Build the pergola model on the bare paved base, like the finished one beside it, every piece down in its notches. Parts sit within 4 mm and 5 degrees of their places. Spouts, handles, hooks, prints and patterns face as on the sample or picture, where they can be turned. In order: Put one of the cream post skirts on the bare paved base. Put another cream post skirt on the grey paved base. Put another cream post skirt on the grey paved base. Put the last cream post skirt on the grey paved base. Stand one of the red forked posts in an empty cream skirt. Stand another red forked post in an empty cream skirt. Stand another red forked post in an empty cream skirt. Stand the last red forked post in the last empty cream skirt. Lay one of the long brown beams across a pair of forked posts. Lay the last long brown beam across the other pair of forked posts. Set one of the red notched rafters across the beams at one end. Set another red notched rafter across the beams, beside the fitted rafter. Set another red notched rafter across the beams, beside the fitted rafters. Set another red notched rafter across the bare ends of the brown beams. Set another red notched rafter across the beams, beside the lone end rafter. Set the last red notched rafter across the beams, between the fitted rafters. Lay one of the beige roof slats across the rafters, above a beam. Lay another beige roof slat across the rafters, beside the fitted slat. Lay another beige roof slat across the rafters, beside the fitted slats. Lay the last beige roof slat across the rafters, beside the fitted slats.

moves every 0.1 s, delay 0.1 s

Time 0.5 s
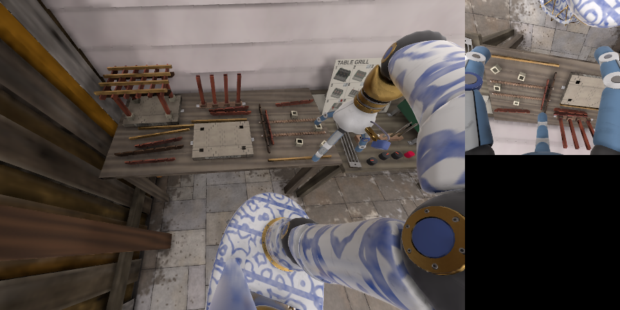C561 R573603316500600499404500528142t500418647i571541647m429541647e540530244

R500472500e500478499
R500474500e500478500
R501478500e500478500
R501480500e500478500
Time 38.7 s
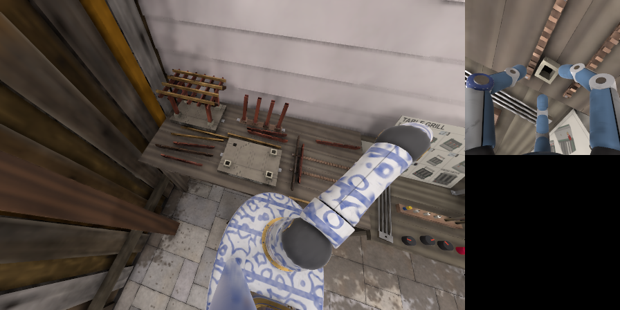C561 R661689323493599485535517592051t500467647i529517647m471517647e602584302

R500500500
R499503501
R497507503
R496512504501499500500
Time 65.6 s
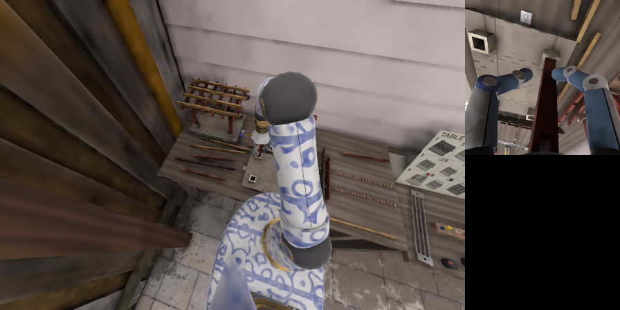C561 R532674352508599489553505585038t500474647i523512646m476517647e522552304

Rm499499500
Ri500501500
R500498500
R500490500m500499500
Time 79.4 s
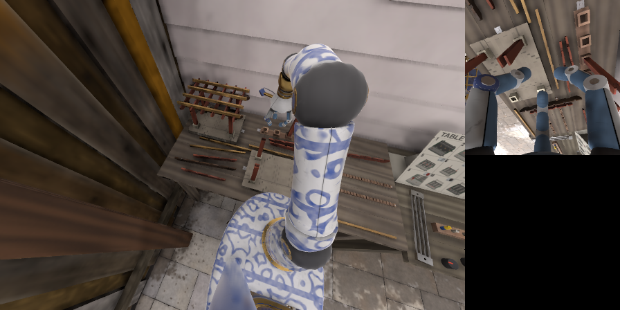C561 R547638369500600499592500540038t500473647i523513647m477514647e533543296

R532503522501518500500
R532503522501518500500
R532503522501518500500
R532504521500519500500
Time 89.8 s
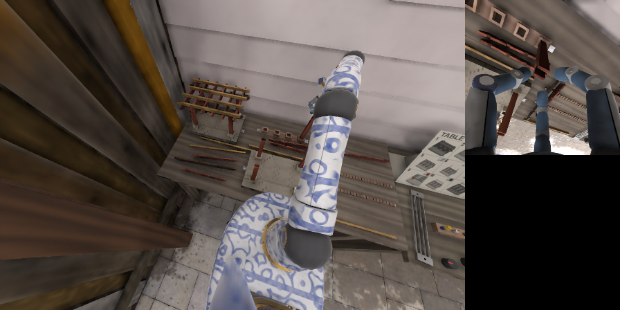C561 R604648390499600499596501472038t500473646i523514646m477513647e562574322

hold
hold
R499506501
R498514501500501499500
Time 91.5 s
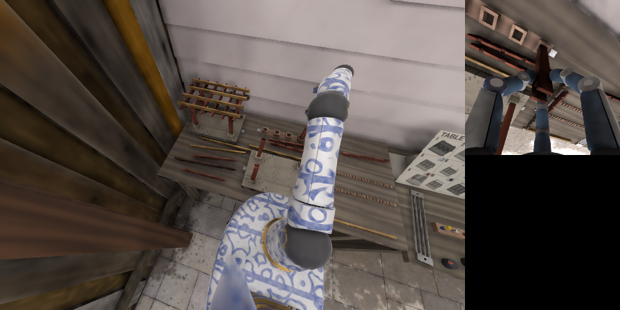C561 R603660390500600499596500472022t500482648i517510648m483510647e560578324

Rt500505497i494496497m506497497
Rt500507497i492495496m508497496
Rt500507497i491495495m509496496
Rt500508497i489494495m510496496
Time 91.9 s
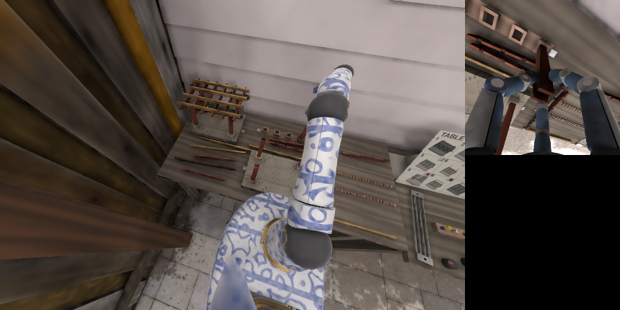C561 R603660390500600499596500472020t500484647i517509647m484509647e560578324

Ri488494494m511495495
hold
hold
R500492500
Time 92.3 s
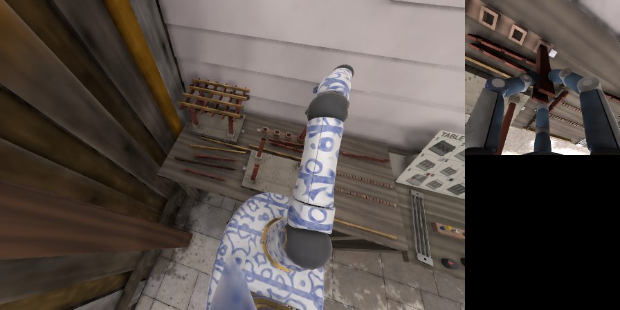C561 R603660390500600499596500472019t500485646i516509647m484510647e560578324

R500483500
R500476498
R500474494
R498474483
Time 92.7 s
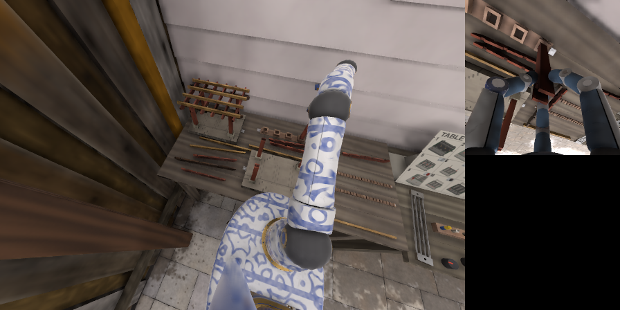C561 R603656390500600499596500472019t500485646i516509647m484510647e560576323

R496477469
R495482457
R496487450
R499491446
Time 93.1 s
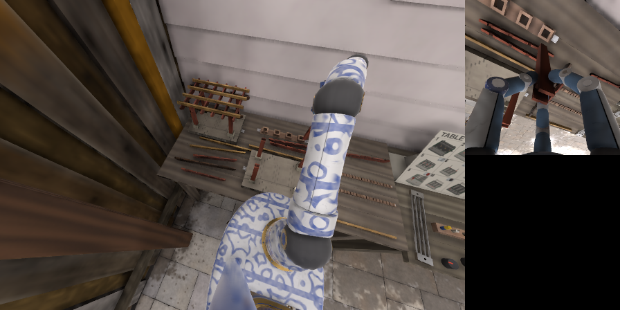C561 R602645379500600500596500472019t500485646i516509647m484510647e555562315

R502494445
R504497446
R505499446
R502499446
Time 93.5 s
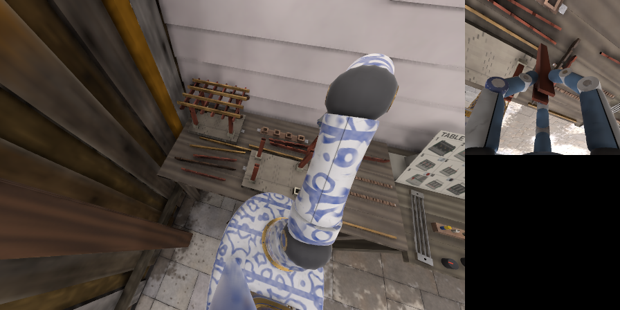C561 R603643356500600500596500472019t500485646i516509647m484510647e552547302

R497498447
R487497449
R478496453
R468494458
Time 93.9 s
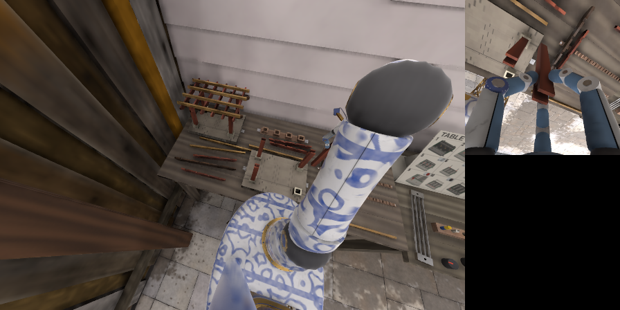C561 R601642334500600500596500472019t500485646i516509647m484510647e550537286

R463493462
R463496464
R467499465
R475503469
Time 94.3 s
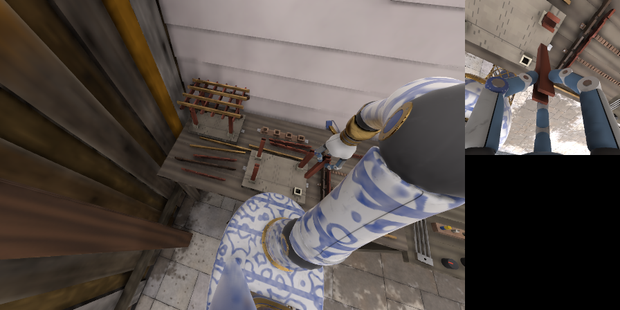C561 R587640318500600500596500472019t500485646i516509647m484510647e547530265

R482506473
R488507479
R493505485
R497503492
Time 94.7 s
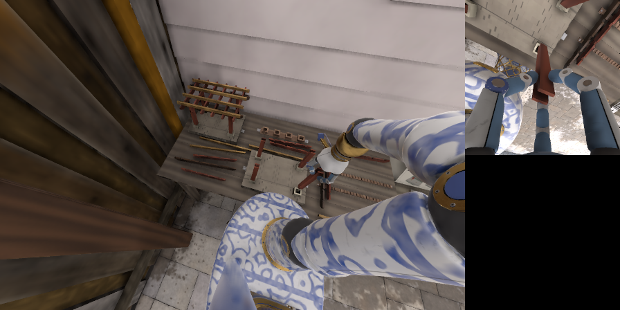C561 R579642307500600500596500472019t500485646i516509647m484510647e549528250

hold
hold
hold
R500504499
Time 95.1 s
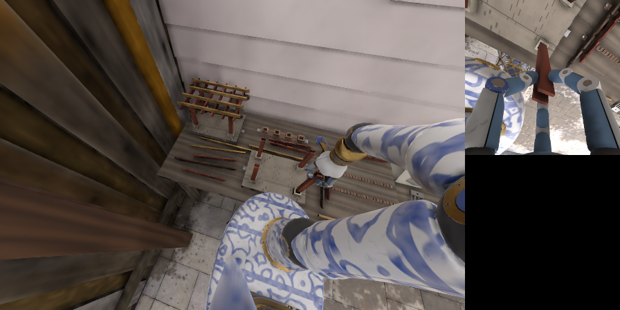C561 R578643304500600499596500472019t500485646i516509647m484510647e549528249

R500508498500501500500
R500510498
R500510499
R500512500
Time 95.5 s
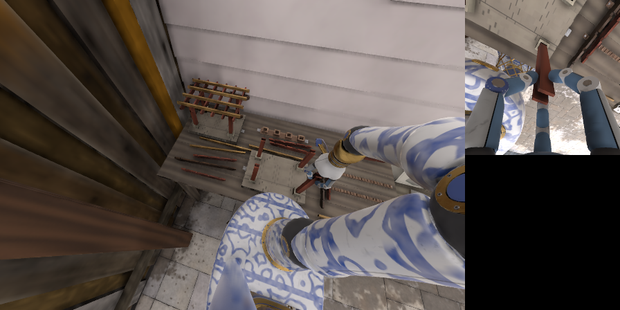C561 R578646303500600499596500471019t500485646i516509647m484510647e549528251

R500514501
R500514500
R500512500
R500510500
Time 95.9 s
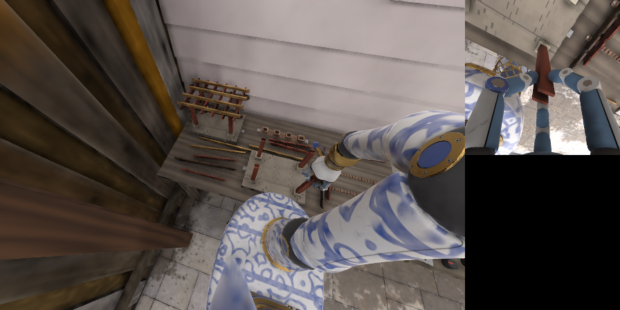C561 R578651303500600499596500471019t500485646i516509647m484510647e548529258

R500509500
R500511500
R501514501499500500500
R500513501
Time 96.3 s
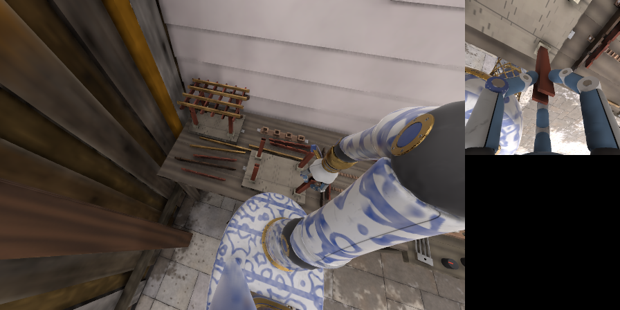C561 R578656303500600499596500471019t500485646i516509647m484510647e547529264

R500509501
R500504499
hold
R500501500
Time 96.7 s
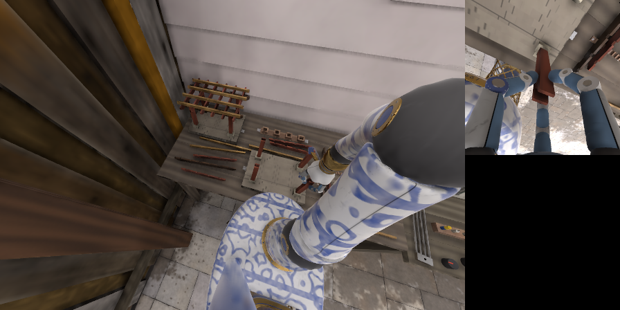C561 R578660304500600498596500471019t500485646i516509647m484510647e547531270

hold
Rt500499500i499500500m501499500
Rt500499500
R500499500i501500500m500501500
R500491500i501500500m499501500
R500482501t500499500i501501500
R501473501t500498500i501501500m498501500
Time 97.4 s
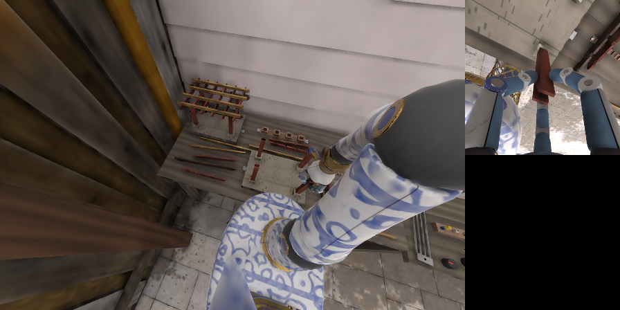C561 R578659304500600498596500471022t500483647i518510647m483510647e547530268

R506470503t500493500i504503500m496503500
R517478509t500491500i506504500m494504500
R527490515i504503500m496502500
R536503520
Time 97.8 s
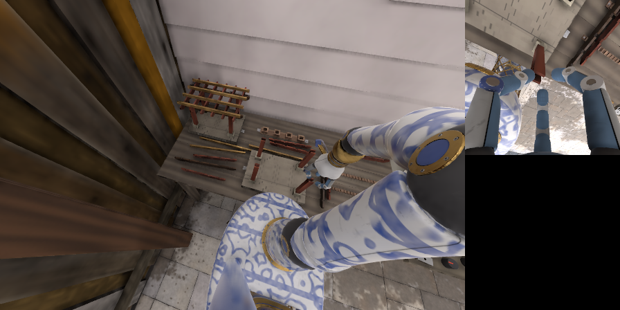C561 R581648306500600499596500471032t500477647i521512647m479513647e548529259

R541512522e502514559
R543520522m500500499e509520561
R541524522
R539527521
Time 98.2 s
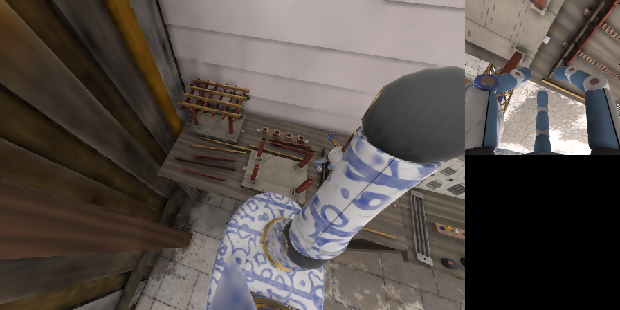C561 R597652314499600498596500471037t500474647i523513647m477513647e549534280

R538529521
R536531520501499500500
R533532518
R525538513
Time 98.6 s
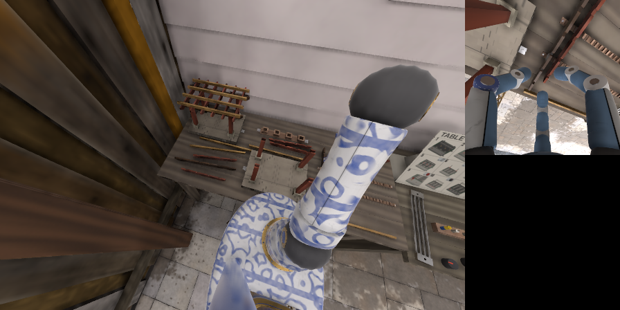C561 R612664323499600498596501471037t500474647i523514647m477513646e560546298

R516544509502500499500
R509544505
R504539502
R501531501
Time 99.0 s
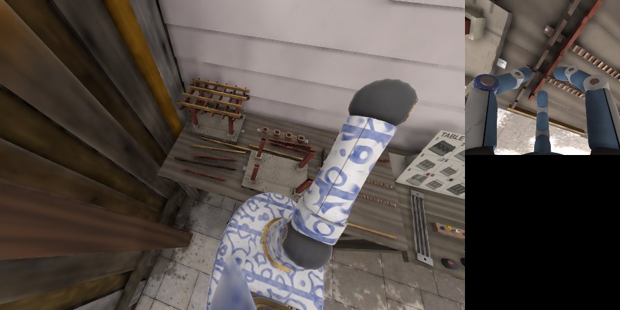C561 R620681328499600499596501471037t500474647i523514647m477513646e571558307

R500521500
R500511500
hold
hold
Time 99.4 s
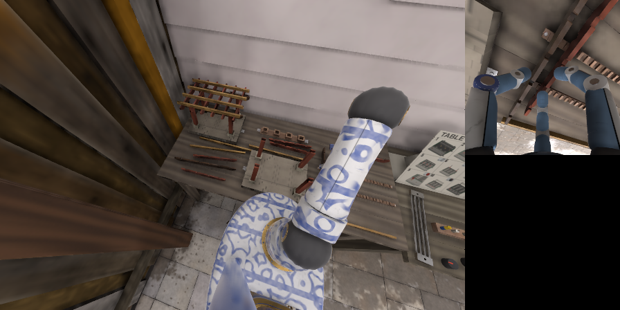C561 R621691328499600499596501472037t500474647i523514647m477513646e575564310

hold
hold
R499508500500499500500t500505500i495497499m504498500
R499516500
R499519500t500505500
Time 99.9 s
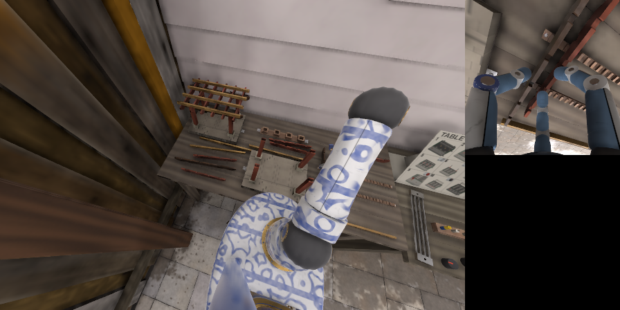C561 R621692328499600499596501472036t500474647i523513647m478513646e575564311

R500516500t500503499i496498499m503498499
R499510499t500508497i490494496m509495496
R500504500t500501500i499499500m501499500
Rt500504499i495497498m505497498
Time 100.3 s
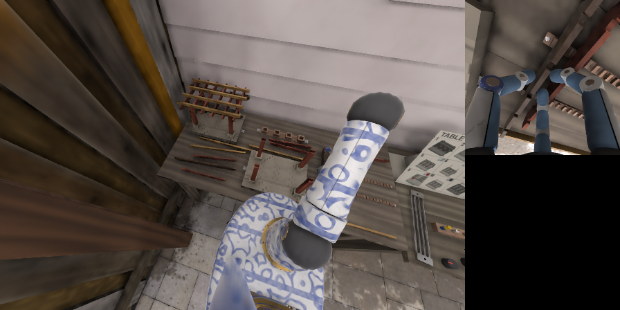C561 R620699328499600499596501472022t500481646i516509645m483510645e578569312

Rt500496501i504502502m497502502
Rt500500501i501500502m499500502
Rt500502501i499500502m500500502
Ri497498501m503498501
Rt500505500i495498500m504498500
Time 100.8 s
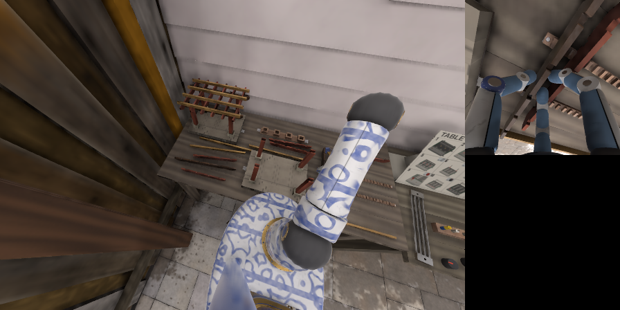C561 R620699328499600499596501472020t500482646i515509647m484509647e578569312

Rt500505500i495497500m505497500
Rt500505500i495497500m505497500
Rt500499500i500499500m505497500
Rt500503498i496497497m503498498
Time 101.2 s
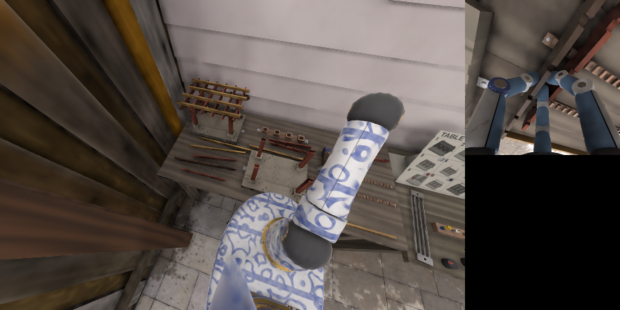C561 R620699328499600499596501472012t500486647i511507647m488507647e578569312

Rt500507496i492494494m506495495
Rt500509496
R500498500i494495497
R500491500i496495498m503496498
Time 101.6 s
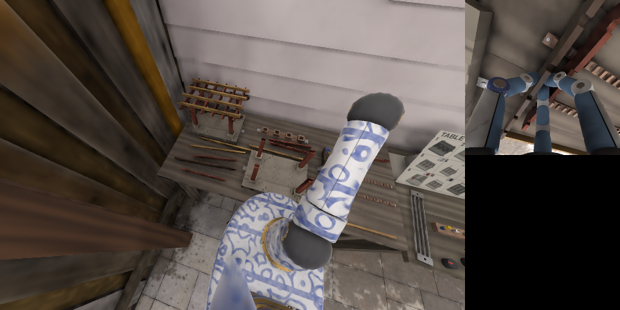C561 R620699328499600499596501472006t500486647i507506645m492506645e578569312

R500482500i497495498
R500472500500499500500i497494498
R500464500500497500500t500507497i494495496m505496497
R499456501500492500500
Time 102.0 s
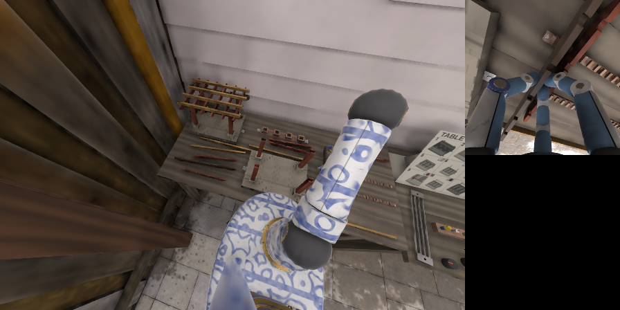C561 R620692328499600500596501473006t500487647i507506646m492506645e575564310

R498452501500487501500
R497451501500483501500
R495453502500481501500
R493454502499480501500
